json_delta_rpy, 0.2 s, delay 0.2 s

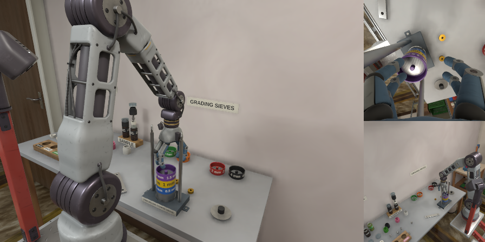R 642 -14 176, 0 0 -100, 93 -37 0, 81, tips 18 -49 146, 18 49 147, -18 49 147, -18 -49 146. Base. Camera 6 -414 599, 83 46 -32, 49 -87 3

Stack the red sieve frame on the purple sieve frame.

{"arm": {"position": {"x": 44.9, "y": -9.6, "z": -9.5}, "rotation": {"roll": 0.0, "pitch": 0.2, "yaw": 3.2}}}
